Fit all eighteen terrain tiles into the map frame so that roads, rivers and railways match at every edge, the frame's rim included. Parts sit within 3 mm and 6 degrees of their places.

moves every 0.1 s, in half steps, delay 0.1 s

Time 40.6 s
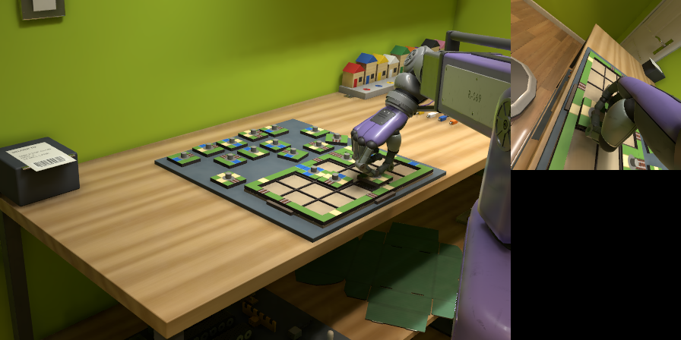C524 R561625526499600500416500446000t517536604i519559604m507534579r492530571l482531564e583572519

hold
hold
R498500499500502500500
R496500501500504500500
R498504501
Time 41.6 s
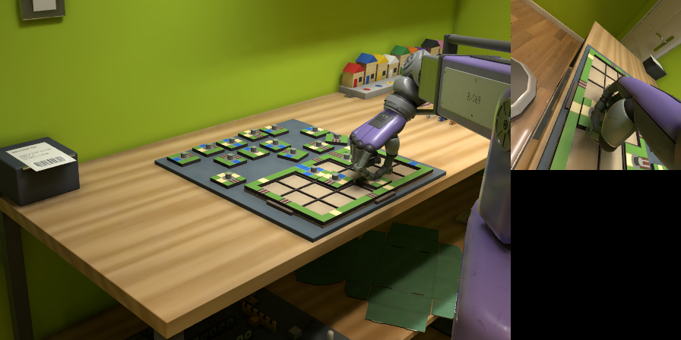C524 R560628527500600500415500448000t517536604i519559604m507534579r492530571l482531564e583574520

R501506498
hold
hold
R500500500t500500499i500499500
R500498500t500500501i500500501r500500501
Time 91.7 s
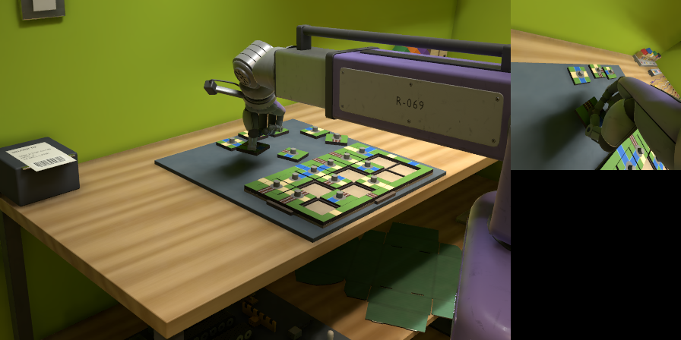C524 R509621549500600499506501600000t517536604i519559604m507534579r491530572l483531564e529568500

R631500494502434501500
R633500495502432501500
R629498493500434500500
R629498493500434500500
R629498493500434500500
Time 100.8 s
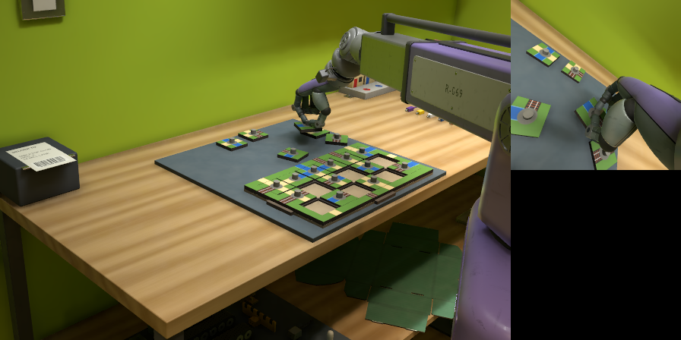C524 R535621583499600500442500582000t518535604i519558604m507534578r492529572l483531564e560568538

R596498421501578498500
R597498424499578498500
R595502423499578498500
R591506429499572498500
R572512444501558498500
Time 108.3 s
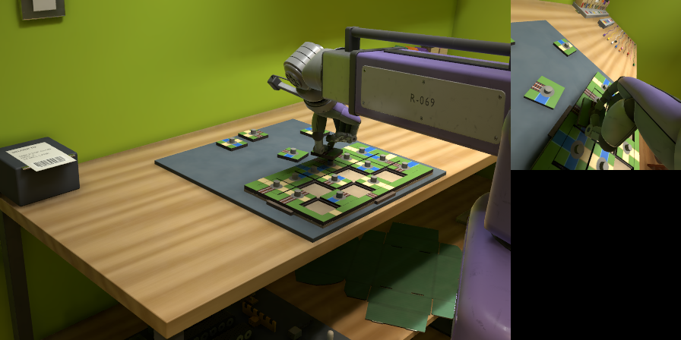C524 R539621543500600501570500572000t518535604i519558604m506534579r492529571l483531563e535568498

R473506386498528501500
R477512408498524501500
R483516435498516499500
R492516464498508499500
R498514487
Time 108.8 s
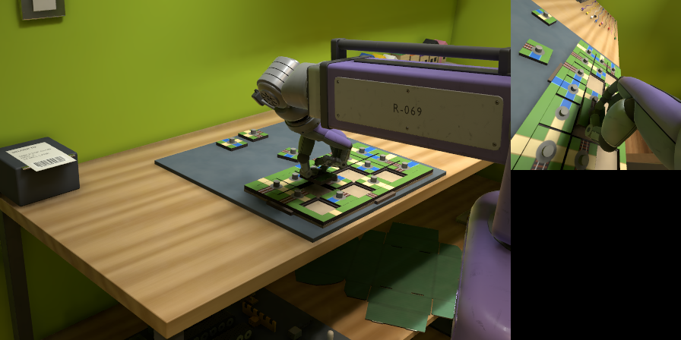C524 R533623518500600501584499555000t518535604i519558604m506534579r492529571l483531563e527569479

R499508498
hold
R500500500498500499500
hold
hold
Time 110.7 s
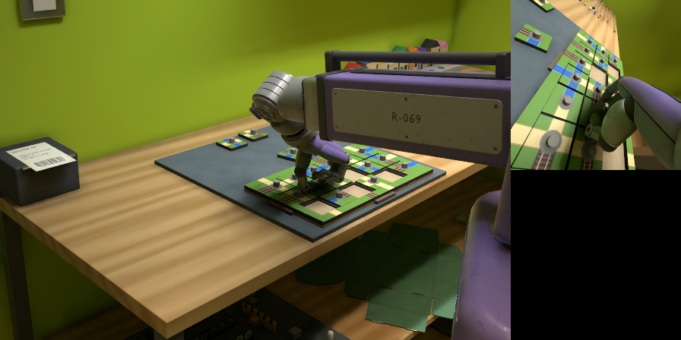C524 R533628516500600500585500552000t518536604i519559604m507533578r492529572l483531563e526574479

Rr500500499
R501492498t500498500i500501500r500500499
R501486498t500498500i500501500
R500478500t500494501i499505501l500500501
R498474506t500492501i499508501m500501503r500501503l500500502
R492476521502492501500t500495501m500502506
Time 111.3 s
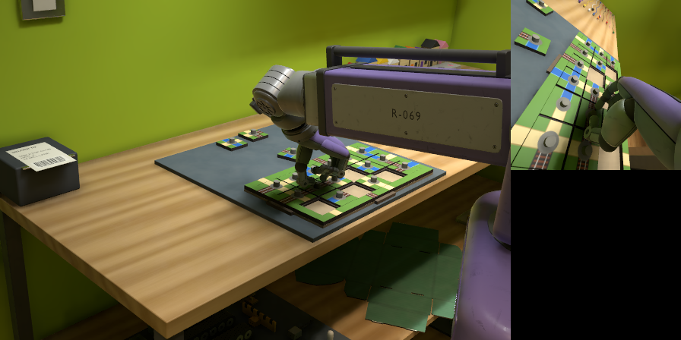C524 R533625516500600500585500552004t518529605i519564605m507533579r492530572l483531564e526570479

R484486541502484501500t500498499m500502507l500500502
R471494571500474500500i499501500m500502505r499501503l500501502
R462496595500466500500r499501503l500501502
R456498610500460500500m500501502l500501502
R452500615502458501500l500501502
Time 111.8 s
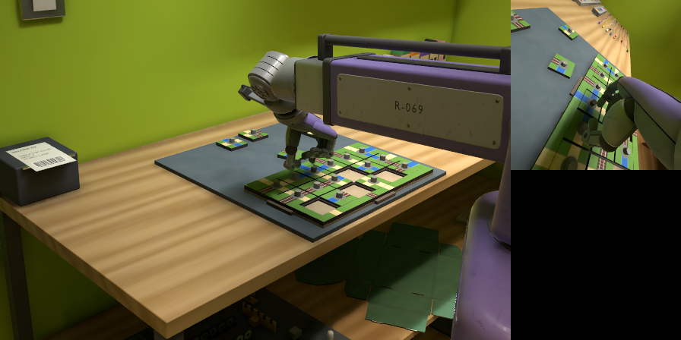C524 R525623535500600499571500571010t518527604i517568605m507536586r491531577l482532567e523569492

R452500617501456502500l500501504
R452498615501456502500l500501502
R452498617502456501500l500500502
R452500617502456501500
R452502615501456502500l500500502
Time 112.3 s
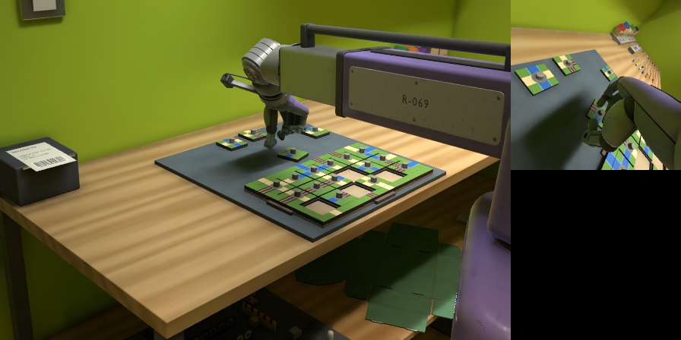C524 R514623561501600499543500590010t518527604i517568605m507536587r491532578l482532569e519569511

R453502613501456502500
R457506606502460501500
R464510589504468501500
R476510560503478503500
R489508532501486502500
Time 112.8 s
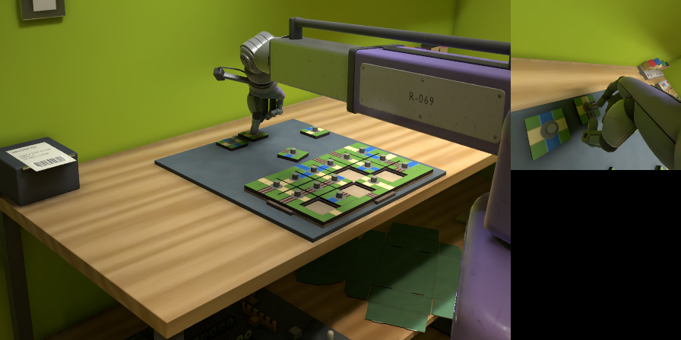C524 R504625587501600500511500599010t518527604i517568605m507536587r491532578l482532570e516571536

R495504509
hold
hold
hold
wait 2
R502506499t500504500i501497500
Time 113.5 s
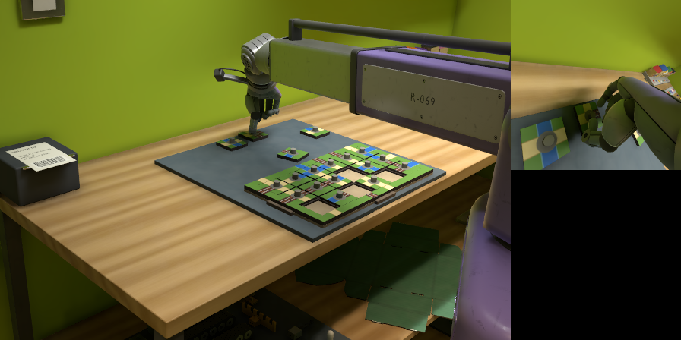C524 R503626590500600500507500600010t518527604i517568605m507536587r491532578l482532570e516573540

R502516499t500505500i501496500
R502518499i501496500
R502514501i500495499
R502508501i500495499
R501504498t500501500i501495499
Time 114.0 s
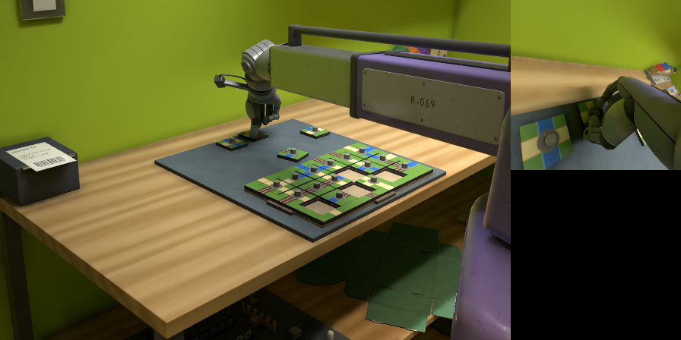C524 R503630590500600500507500600001t518532604i518562604m507536587r491532578l482532570e516576540

Rt500502500i501496499
Rt500503500i501496499
Rt500504500i499500500
R500498500t500502500
R500490500t500501499i500498499m500499498r500499498l500500499
R501482498m500498496r501499496l501500497
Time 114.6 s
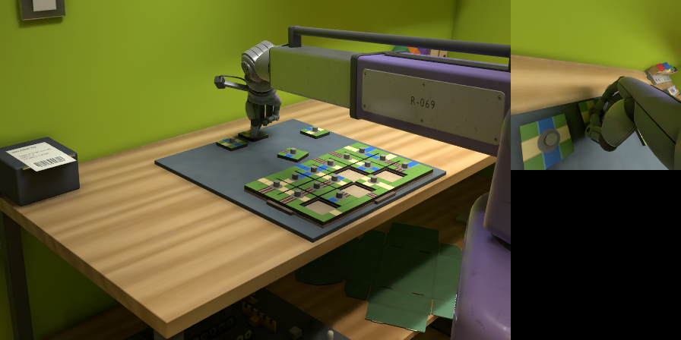C524 R503630590500600500507500600000t517535604i519560604m507536587r491532578l482532570e516576540

R502472499i501496499l501499497
R504466495500502500500t500502499m500498496r500499496l501499496
R514466479500512500500m500499496r500499496
R526470460500524500500r500499496l501500498
R544480434500540500500
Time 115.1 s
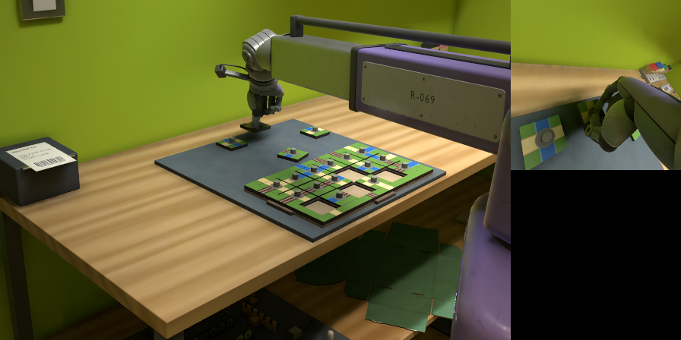C524 R505622586500600500515500599000t518536604i519559604m507534581r492530573l483531565e517569536

R557492410500554500500t500501499i500497498m500500498r500500497l501500499
R567498397501562498500
R573498390501566498500
R573498390498566499500
R573500390498566499500
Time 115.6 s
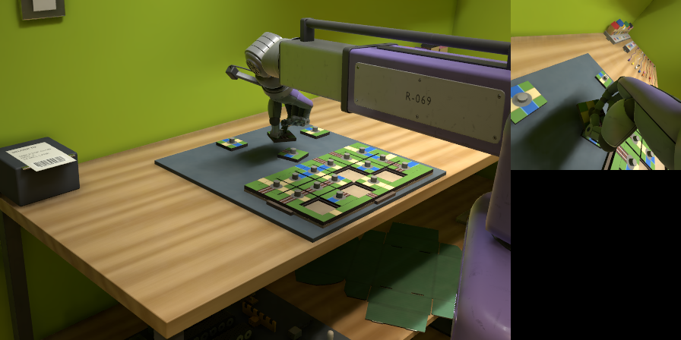C524 R522621561499600501562500578000t518536604i519558604m507534579r492530571l483531563e521568515

R573500392498566499500
R571500391499566498500
R571498389497568497500
R571500389496566499500
R570502393498564499500
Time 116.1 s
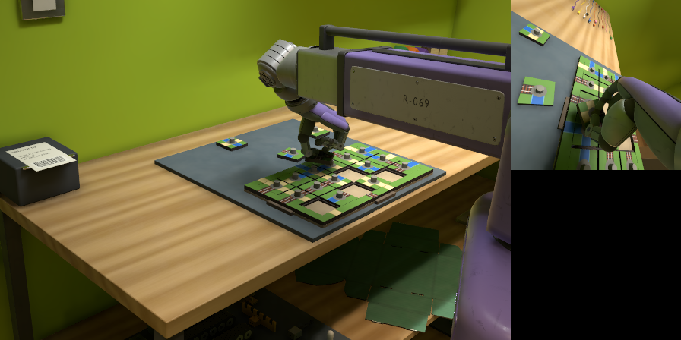C524 R539621534499600501595500532000t518536604i519558604m507534579r492530571l483531563e528568500

R566506400498560499500
R554512420496550499500
R539516445496536499500
R522516469498520499500
R508514486498508499500
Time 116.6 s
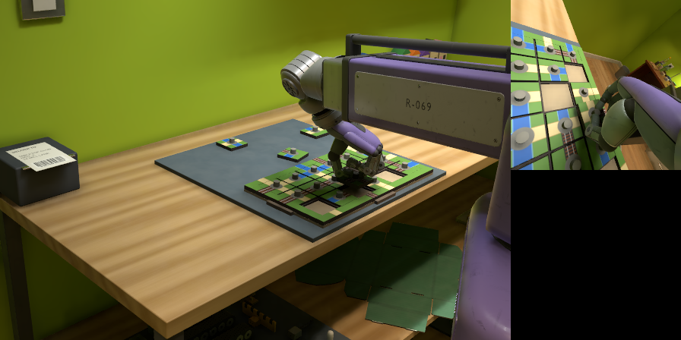C524 R551624516499600501600501496000t518536604i519558604m507534579r492530571l483531563e535569492

R501508496498502499500
hold
hold
R499502502
R499506502
R499512502
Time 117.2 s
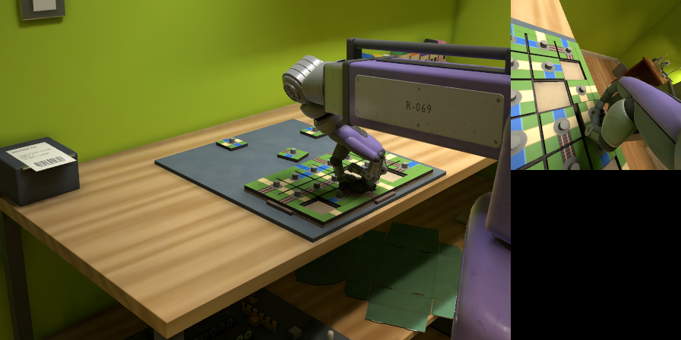C524 R551626516500600500600500494000t518536604i519558604m507534579r492530571l483531563e536572492

R500514500
R500514500
R500512500
hold
hold
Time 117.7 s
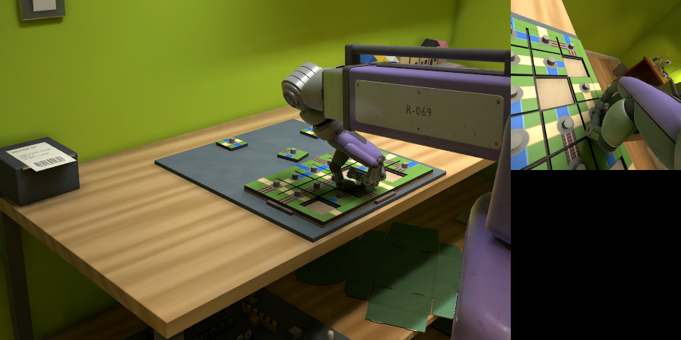C524 R551629516500600500600500494000t518536604i519558603m507534579r492530571l483531563e536574493

R500502500
R500500500i500499500r500500499
R500498500t500499500i500501500r500499500
Rr499500500
R500492500t500498500i500501500r500500499
R500484500i500501500r500500499
R500478500t500496501i499503500
R497474503500496500500t500494500i499507501m500501503r500500502l500500502
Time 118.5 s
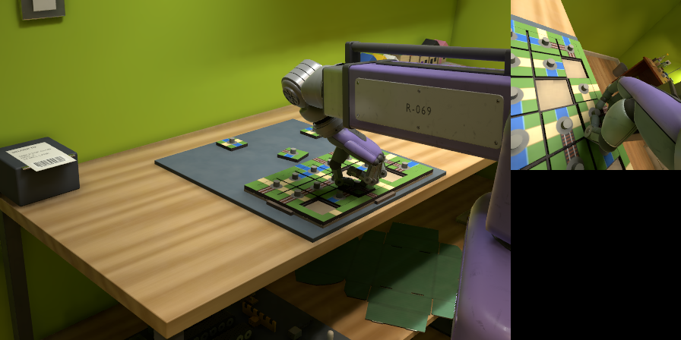C524 R551627516500600500600500494000t518534604i519560604m507534579r492530572l483531563e536573493

R485478516500490500500t500494501i499507501r500501503l499501505
R466486532500480500500t500497499i499505501l499501505
R442494556500466500500t500499500m500501503r499501503l500501505
R422496575500454500500m500501503r499501503
R411498585500446500500l500501502
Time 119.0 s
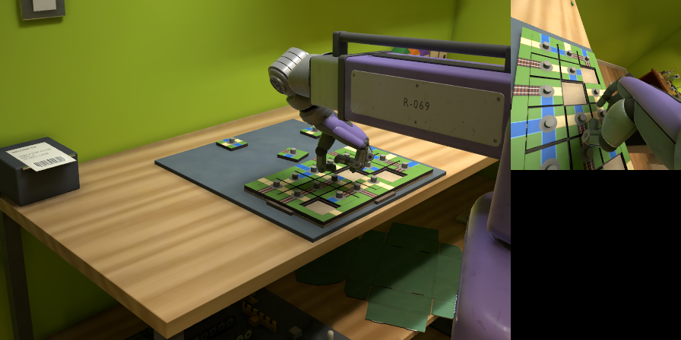C524 R543623524500600499599500512008t518528604i518568605m507535583r492531576l482531569e531569496

R406500589502444501500m499501503l500501502
R403500591502442501500
R403500593502442501500m500501502
R405498591501442502500
R405498591501442502500
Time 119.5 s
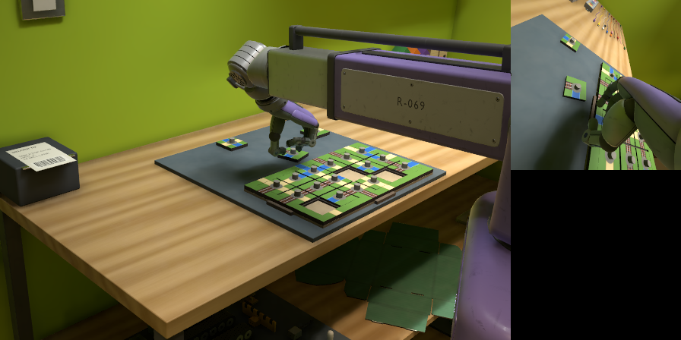C524 R517623550501600499579500561009t518528604i518568605m507536586r491532578l481532570e511570510

R405500591503442503500
R406504589503444503500
R414508581501448502500
R428510571502456501500
R453510547504470501500
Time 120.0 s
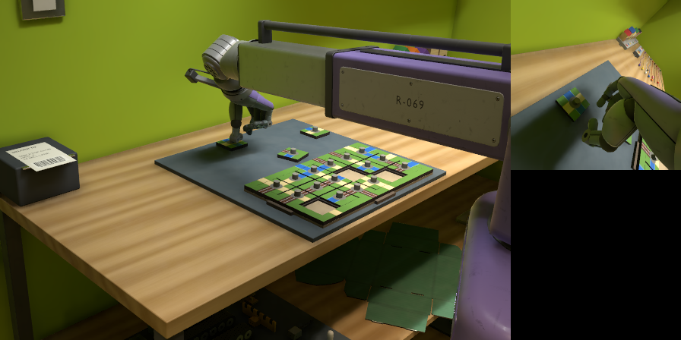C524 R496624569501600499547501588009t518528604i518568605m507536586r491532578l481532570e501571522

R474508526501484502500
R491504508501492502500
hold
hold
hold
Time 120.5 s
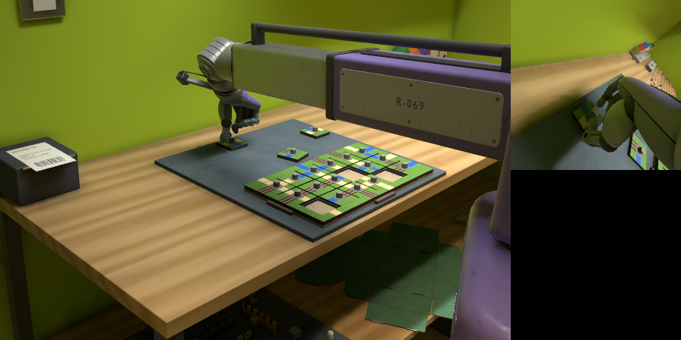C524 R491626574500600500537500593009t518528604i518568605m507536586r491532578l481532570e499573527

hold
R502508499t500504500i500497500
R502516499499500502500t500505500i501496500
R502518499i501496500
R502514499t500503500i501495500
R501510498i500495499
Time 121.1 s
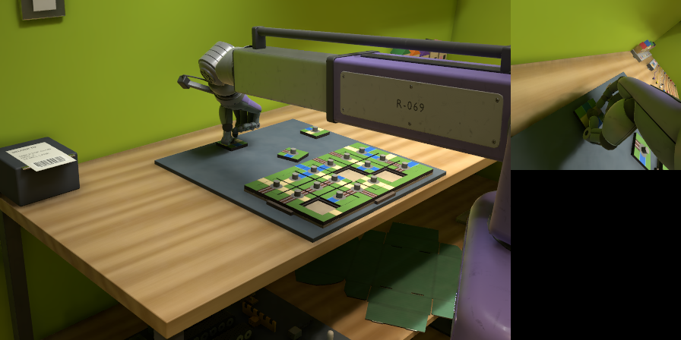C524 R491628574499600500537500593004t518532604i518564605m507536586r491532578l481532570e499575527

R500504500i500495499
Rt500502500i501495499
Rt500503500
Rt500504500i500501500
R501498498t500501499i500498499m500499500r500499499l501500499
R501492498m500498497r500499496l501500497
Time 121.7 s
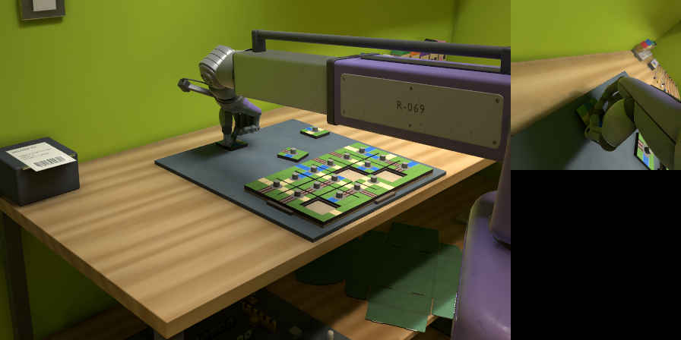C524 R491630574499600500537500593000t518535604i519559604m507537586r491532578l481532570e499576527

R502484499i500496499m500498496l502499496
R502472499t500502499m500498496r500499496l502499496
R505466497500498500500m500499496r500499496l501500497
R518466489500486500500
R538470476500472500500m500500497r500499496l501500499
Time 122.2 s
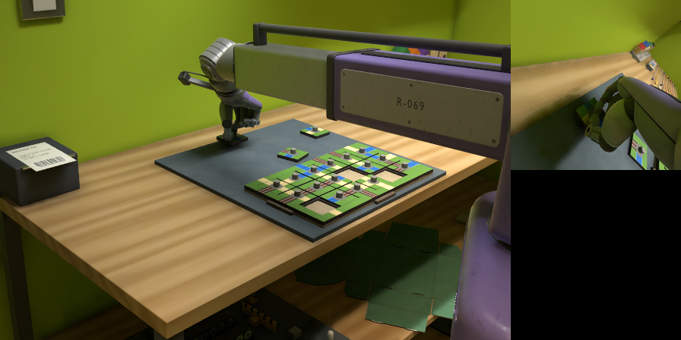C524 R492625574499600500535500594000t518535604i519558604m507534581r491530573l482531565e501571526

R564480458500454500500
R586490446500438500500
R599498439500428500500
R604498436500424500500
R606498435500422500500
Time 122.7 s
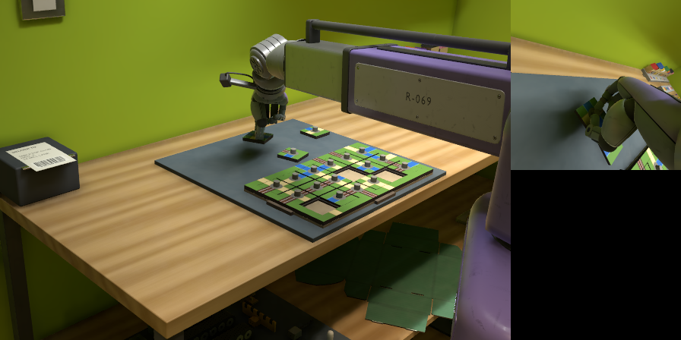C524 R510622562500600499487501599000t518535604i519558604m507534579r491530572l483531563e533568512

R604498436500422500500
R604500436500422500500
R604500434500422500500
R602502436500422500500
R596506440498426501500
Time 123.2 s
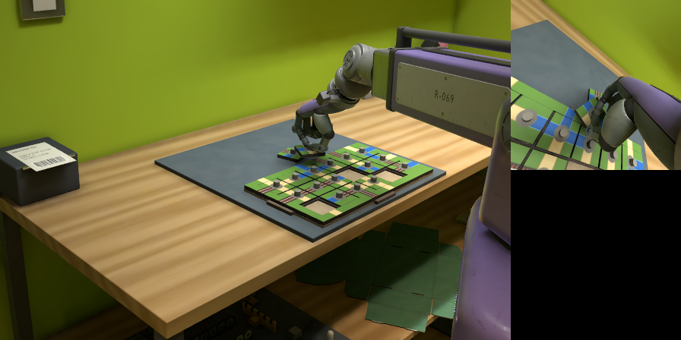C524 R537621546500600501429499570000t518535604i519558604m507534579r491529571l483531563e567568504

R576512453498440501500
R553516467498458499500
R528518481499476498500
R512514493496490499500
R502508499
